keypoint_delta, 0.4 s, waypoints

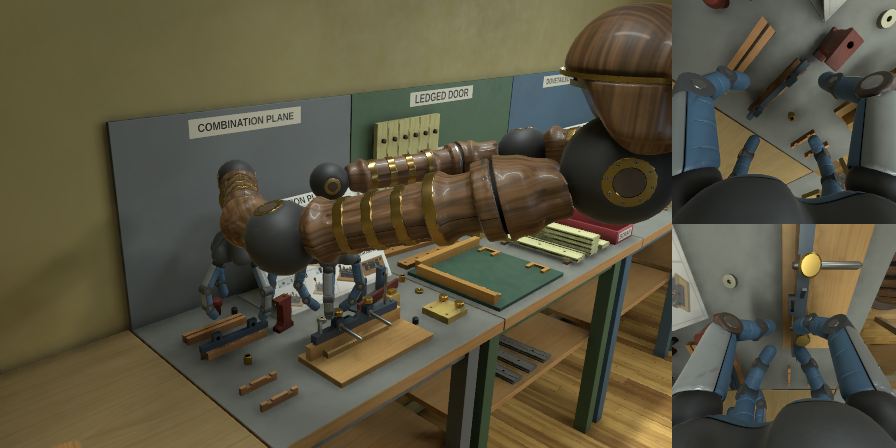R -9 617 1206, 1 100 -1, -4 -1 -100, 46, tips 0 -31 178, 31 0 179, 2 35 180, -30 -1 178. L -202 613 1207, 0 100 0, 73 0 69, 129, tips 0 75 179, 74 0 179, 0 -74 179, -74 0 179. Base. Camera 728, 0 33 94, 100 -1 0

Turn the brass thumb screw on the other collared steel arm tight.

R502502464500499496500500505t500501501i500500500m498496498r499501501 L500501502504500502497500496t500500500i500500500m500500500r500500500 B501500499
